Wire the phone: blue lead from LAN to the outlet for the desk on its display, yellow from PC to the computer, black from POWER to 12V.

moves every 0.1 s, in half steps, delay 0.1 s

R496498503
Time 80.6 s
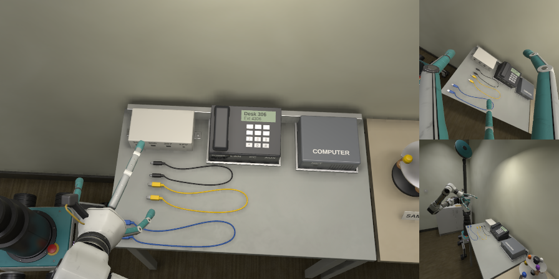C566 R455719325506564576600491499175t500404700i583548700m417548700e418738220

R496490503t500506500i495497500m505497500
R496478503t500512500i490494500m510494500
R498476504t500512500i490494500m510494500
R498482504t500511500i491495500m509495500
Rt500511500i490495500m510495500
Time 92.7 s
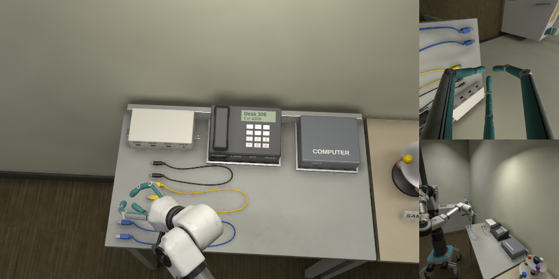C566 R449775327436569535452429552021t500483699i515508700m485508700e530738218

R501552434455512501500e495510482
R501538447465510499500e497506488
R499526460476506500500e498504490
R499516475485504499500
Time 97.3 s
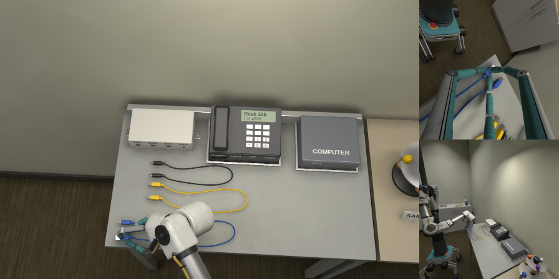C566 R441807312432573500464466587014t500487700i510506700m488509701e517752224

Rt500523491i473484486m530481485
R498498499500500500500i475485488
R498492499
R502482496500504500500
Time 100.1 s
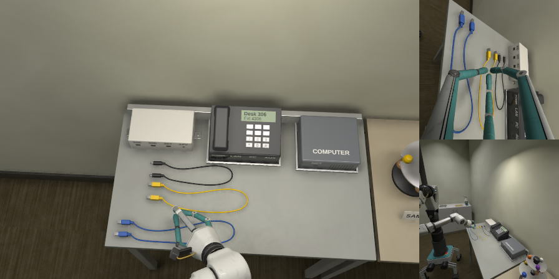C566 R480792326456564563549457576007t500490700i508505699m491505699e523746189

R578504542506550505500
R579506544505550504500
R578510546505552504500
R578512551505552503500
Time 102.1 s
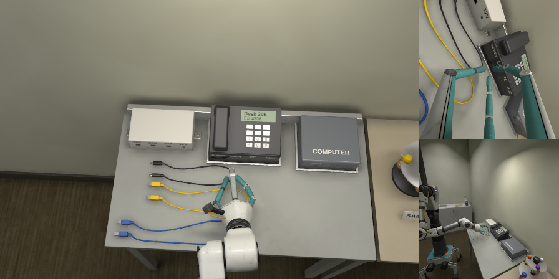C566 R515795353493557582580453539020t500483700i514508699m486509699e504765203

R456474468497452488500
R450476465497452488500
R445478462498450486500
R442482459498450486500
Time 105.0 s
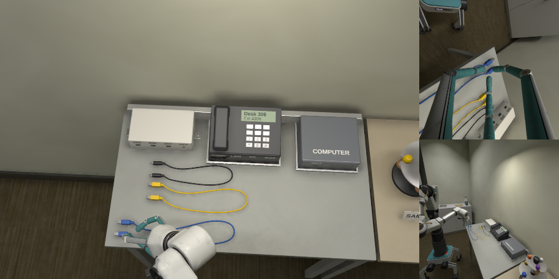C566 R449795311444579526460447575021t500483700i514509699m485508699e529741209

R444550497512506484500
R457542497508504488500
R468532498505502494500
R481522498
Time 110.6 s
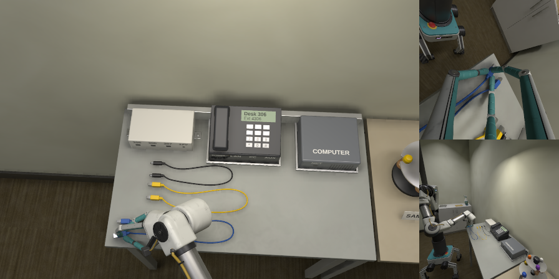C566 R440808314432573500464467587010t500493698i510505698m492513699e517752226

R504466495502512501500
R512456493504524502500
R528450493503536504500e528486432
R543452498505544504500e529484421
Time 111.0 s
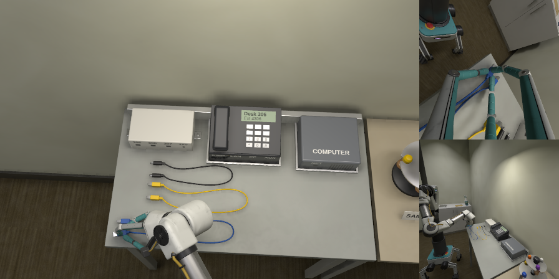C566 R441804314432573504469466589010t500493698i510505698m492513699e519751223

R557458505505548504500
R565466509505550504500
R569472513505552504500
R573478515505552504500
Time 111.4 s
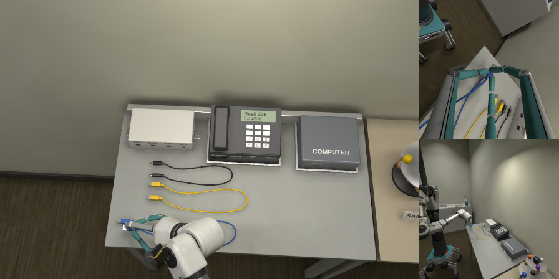C566 R450797316434571523493463593010t500493698i510505698m492513699e523748210

R575482518505550504500
R578484522505550504500
R577488524505550504500
R578490526505552504500
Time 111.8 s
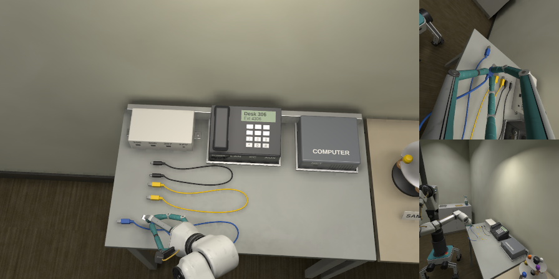C566 R463794320442569543521461590010t500493698i510505698m492513699e526745199

R577494528505552504500
R578496531505552504500
R577498533505552504500
R578500535505552503500
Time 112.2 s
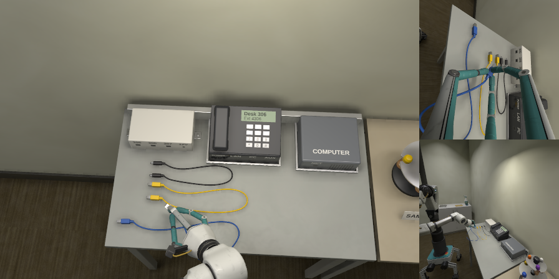C566 R477792326455566560547461579010t500493698i510505698m492513699e524746192

R578502535505552503500
R579506538505552503500
R579508542505552504500
R579512544505550504500
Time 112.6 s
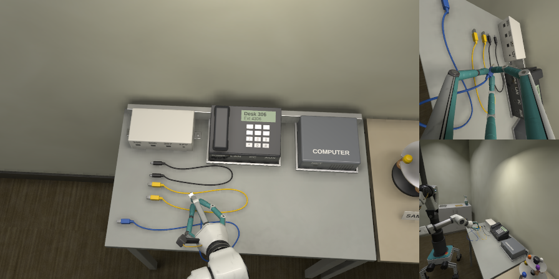C566 R492793333473563572569460561010t500493698i510505698m492513699e516754189

R578514551505552504500
R578518555504550502500
R571520561504548502500
R562522565504542502500
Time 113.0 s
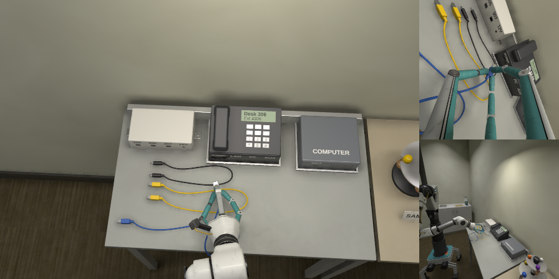C566 R507795342493561579584462538010t500493698i510505698m492513699e504764195

R544524561502530501500
R529524551502520501500
R513516533
hold
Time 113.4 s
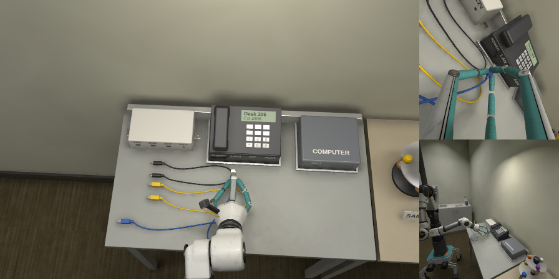C566 R517800352507561579590462521010t500493698i510505698m492513699e494770206

hold
hold
R498496499
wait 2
R498496499
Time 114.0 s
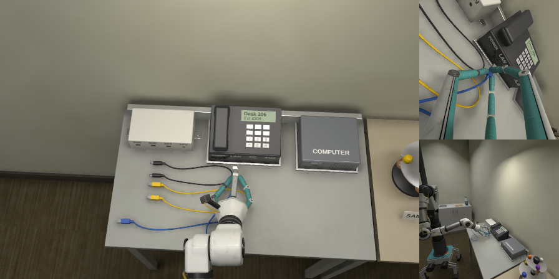C566 R517801354509560579591462519010t500493698i510505698m492513699e492771208

hold
R500496500
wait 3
Ri494497501
Ri494498502
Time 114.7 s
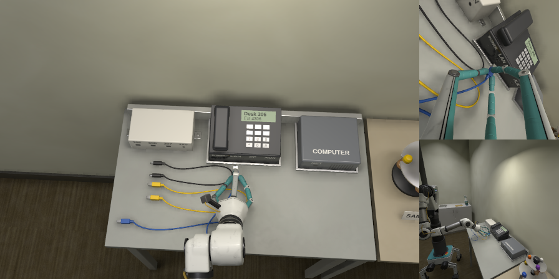C566 R518801354509560579591462519010t500493698i510505698m492513699e492771208

Rm508486495
Ri492498499m509487495
Ri489496497m510487495
Ri487494495
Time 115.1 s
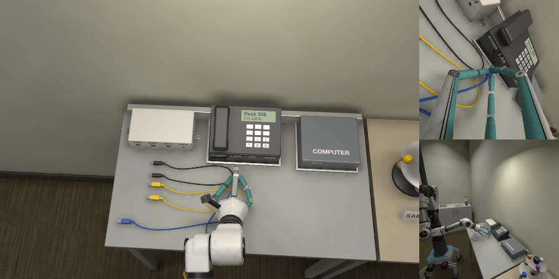C566 R518801354509560579591462519009t500493698i507505700m490513700e492771208

hold
hold
hold
R497496501
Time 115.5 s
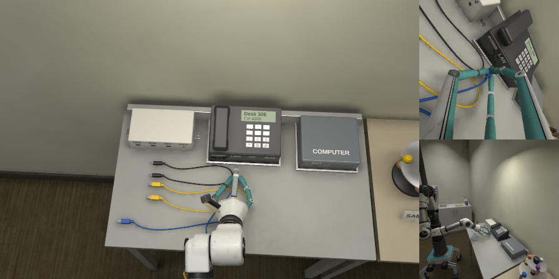C566 R518801354509560579591462519008t500493698i506504700m489513700e492771208

R496496505503502499500
R494496508503504499500
R492496512505506498500
R492496512507508499500
R492496512507508499500
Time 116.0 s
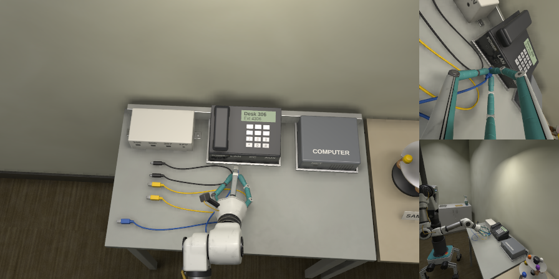C566 R517800356510559580591462517008t500493698i506505700m489513700e490772209

R492496512507508499500
R494496513
R496496513
R498496514503502499500
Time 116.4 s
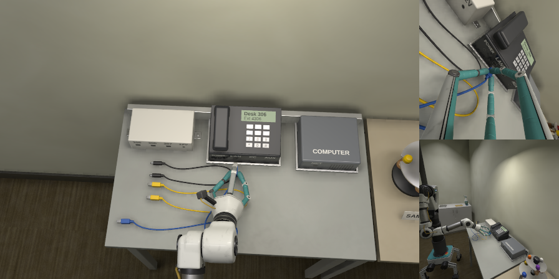C566 R517800358514556582591461511008t500493698i506504700m489513700e485774211

R498496514
R498498513
R498498513
R498498513
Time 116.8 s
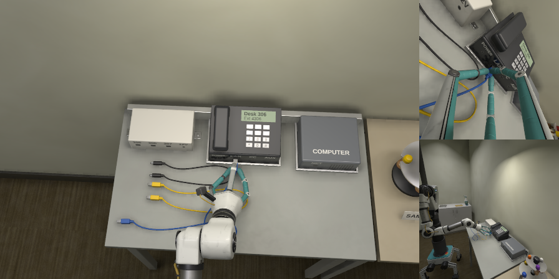C566 R517800361515555582591460510008t500493698i506504700m489513700e484774214

R498496514
R498496514i498497498
R499498517i497495497
R499498520i497494497
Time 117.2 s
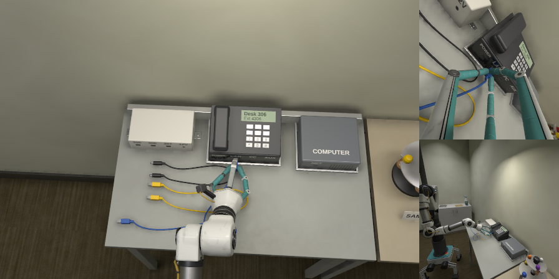C566 R517800362515555582591460510007t500493698i504504699m488512700e484774216

R499498521i495492497
R499496521i494492497
R498496519i494492497m513488494
hold
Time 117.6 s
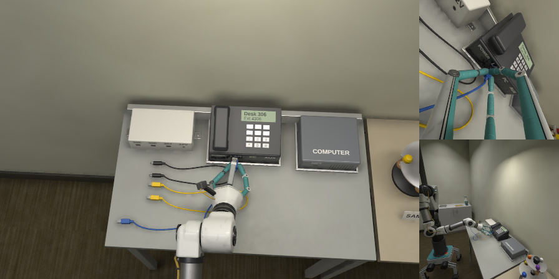C566 R517800364515555582591460510005t500493698i503501697m488512700e484774218

hold
R497500510
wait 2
R497500505t500510496i502503501m511490495
R496500503t500503499i501502501m505496499
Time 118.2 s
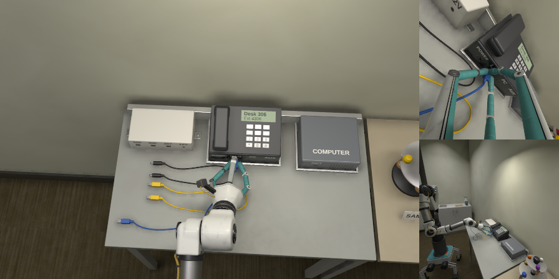C566 R517799365515555582591460510004t500493698i502499696m488512700e484774219

R498500499t500498500i501502500m500500501
R497498496t500496500i501501500m499500500
R498500495500498500500t500496500i502501500m498500500
R497498492500496500500t500497500i503502500m498500499
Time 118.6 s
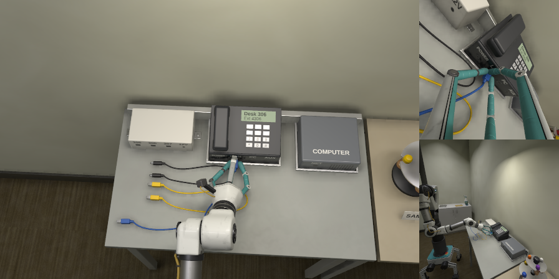C566 R517799365515555582591460510008t500491697i503501696m487514700e484774219

R501498489501492498500t500495500i505503500m496501499
R501500485501490498500t500494501i509506502m496499500
R503502479502486496500t500494501i509506502m498497500
R504502473504484497500t500496501i507504502m501496500
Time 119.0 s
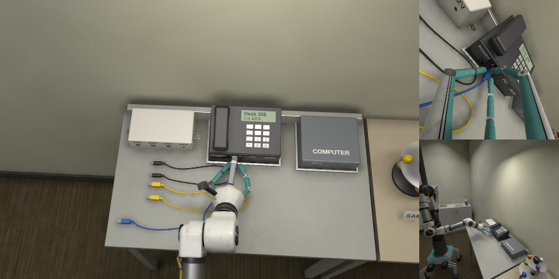C566 R517800364512555583591460513019t500485698i509505697m483514699e486773216

R505502471504484495500t500498501i504502501
R504504473502486496500i502501501m501498500
hold
hold
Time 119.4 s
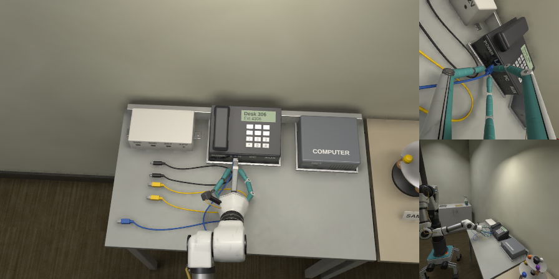C566 R518801360506553584588458520025t500481699i516509699m484510699e493771210

hold
hold
Rt500505501m506496501
hold
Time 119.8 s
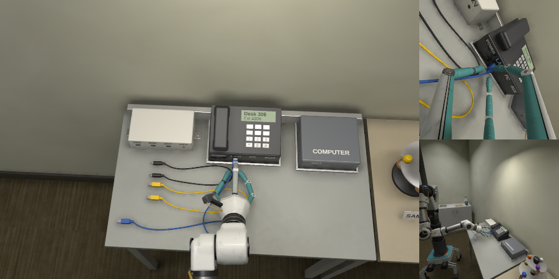C566 R518801359505553584588457522025t500481699i516510699m484509699e495770209

Rt500506501m507496500
Rt500508500m506496499
Rt500507499
Rt500506499
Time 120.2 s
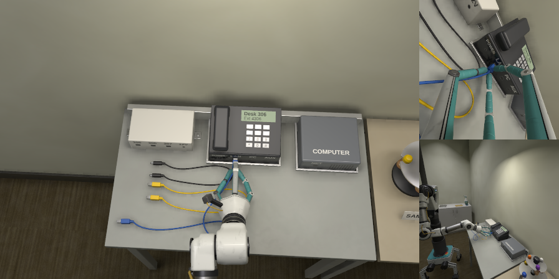C566 R518801359505553584588457522013t500490700i516510699m492505700e495770209

Rt500508498m505497499
R498496499t500510497m507495498
Rt500511496m509493497
Rt500511496m509490496
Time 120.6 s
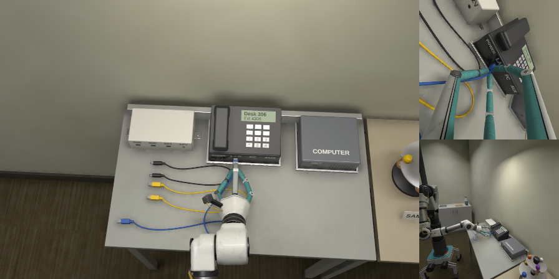C566 R518801359505554584588457522011t500493700i516510699m493507700e495770209

Rm508488495
Rm508485495
hold
hold
R498496504502498501500t500499500m504495498
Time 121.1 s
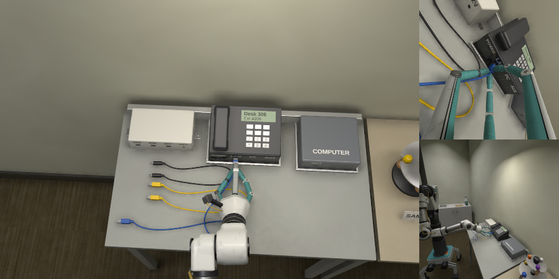C566 R518801359505554584588457522010t500494699i516510699m492506700e495770209

R499496506m505493497
R497498510m507491496
R498498514t500504499m509491496
R496498518t500509498m511492496
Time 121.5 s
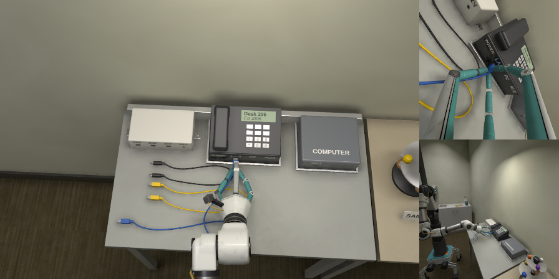C566 R518801359504553585588458522012t500489700i516510699m492503700e495770209

R497494521t500514496m513494496
R496494522
R497492525t500509497m505503500
Rt500511496m508502499
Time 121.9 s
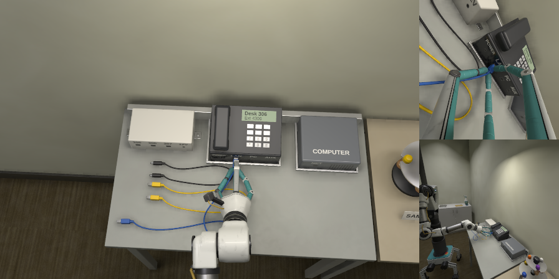C566 R518801361504554584588458522012t500491700i516510699m492503700e495770211

R496490522t500513496m511503499
Rt500515495m514502498
Rt500514496m516498497
Rt500514496m518496496
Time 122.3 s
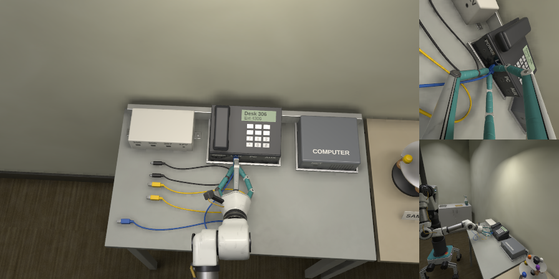C566 R518801361504554584588458523011t500493699i516510699m492506700e495770212

Rt500499500m504496499
R498490514t500491500i496498500m496501499
R496494505t500487499i498499500m493503498
R495502493t500491499m496509499
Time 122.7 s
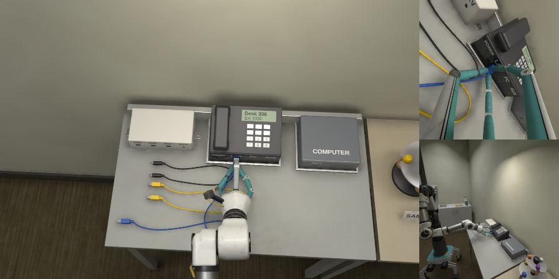C566 R518801362504553584588458522017t500488700i516510699m487501700e495770212

R495506482t500497500m497503500
R498492481t500502501m500500501
R499490479t500503500
R497480474498496499500i503502501
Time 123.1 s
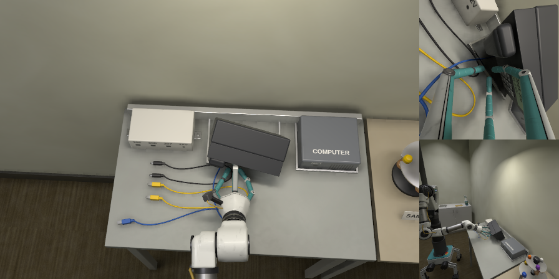C566 R518801361504552585588458522021t500482700i512507699m484509699e495770210

R494460466500486496500i504503501
R489444459499474493500
R478438454497462488500i504503501e614422448
R466440450495456487500e624406449
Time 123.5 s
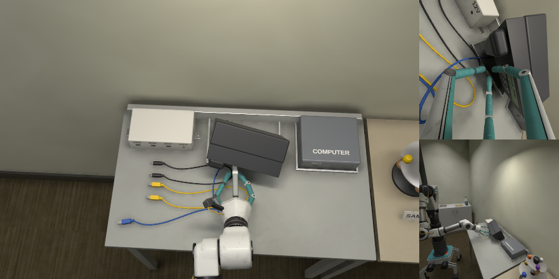C566 R517797356500552585585456527019t500483699i513507699m485508700e500767205

R454446447495452487500i505503501e620398453
R448454451495450487500i504504501e609396463
R442460454498450486500i506506502e596396475
R439470455496450485500i501502500e586400483
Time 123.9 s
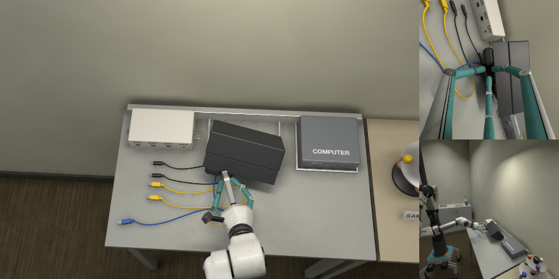C566 R510788348483555582572450548021t500483699i515508700m485508700e519753197

R436474454496450485500i498498499
R435478456495450487500
R434480457497452488500
R433482459495452487500
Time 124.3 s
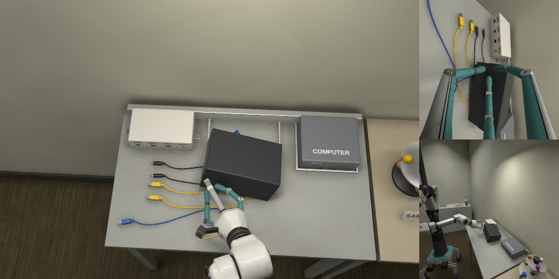C566 R499784340466558574552446566022t500483699i515509699m485508700e531738195

R432484461496452485500
R431486463496450485500
R431490465498450486500
R431492465498450486500
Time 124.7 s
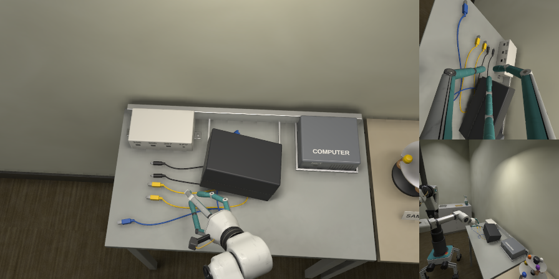C566 R488782333453563562527444578021t500483699i515509699m485508700e536730198

R430496466496452485500
R428500470496452485500
R425504471496452485500
R423508472496452485500
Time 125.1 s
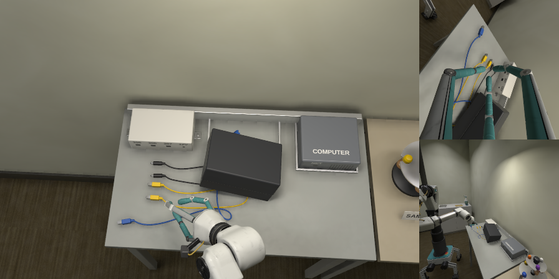C566 R476782327444568547500444583021t500483699i515509699m485508700e537729203

R418514472496452485500
R418520476497454488500
R423530481498462490500
R438530486499474493500
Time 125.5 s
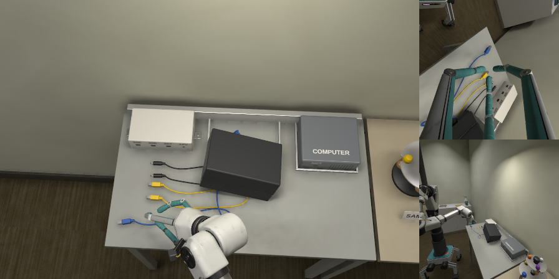C566 R463785321439574529474446580021t500483699i515509699m485508700e534733212

R460522492498486495500
R480510495
hold
hold
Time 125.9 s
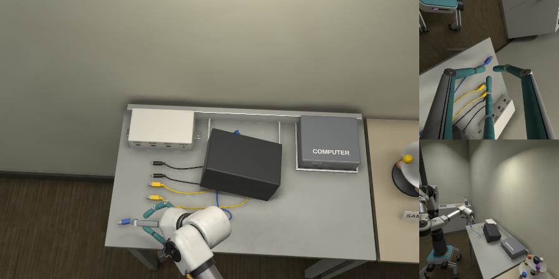C566 R455789319439576522463448577021t500483699i515509699m485508700e531737217

hold
R496498498
hold
hold
R496500498
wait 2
R496498498
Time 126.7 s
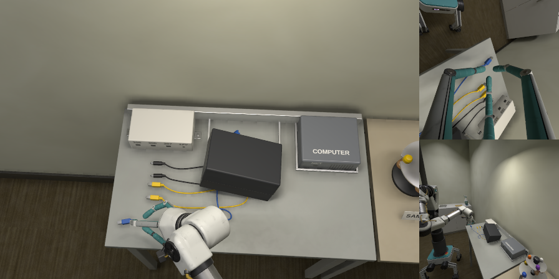C566 R455789319439576521462448577021t500483699i515509699m485508700e531737217

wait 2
R496464494t500495500i504502500m496503499
R498428490t500490500i509505500m491506499
R498390486t500485500i513508500m487508500
R497370483t500484500i514509500m486508500
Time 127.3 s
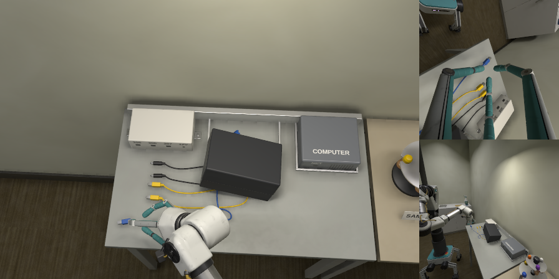C566 R455785318439576522463448577031t500478699i519511699m481511699e532736217

R495360482t500483500i515509500m485508500
R495360482t500483500i515508500m485509500
R495374482t500483500i515508500m485509500
R496392485t500484500i515509500m485509500
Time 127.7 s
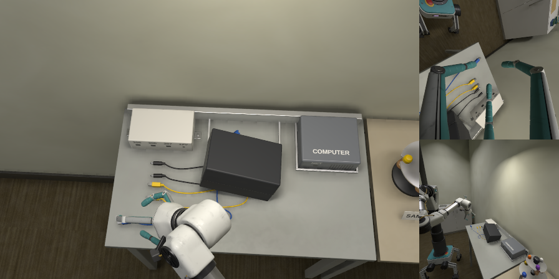C566 R455764316439576522463448577075t500456699i538522699m462521699e536728219

R496428489t500484500i515509500m485509500
R496460494t500484500i515509500m485509500
hold
hold
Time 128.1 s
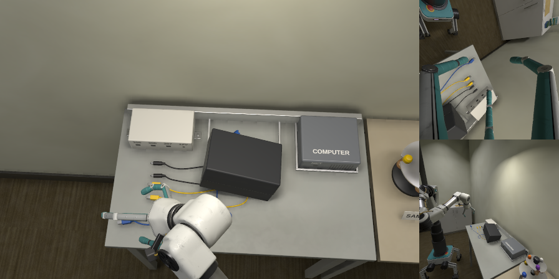C566 R455750314439576522463448577119t500434700i557533700m443533700e538723221

hold
hold
B502497501
B507489504
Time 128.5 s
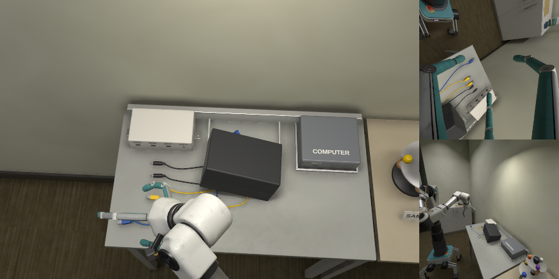C566 R455749314439576521463448577130t500429700i562536700m438536700e539723221

B514478509
B522467513
B528458517
B532453519
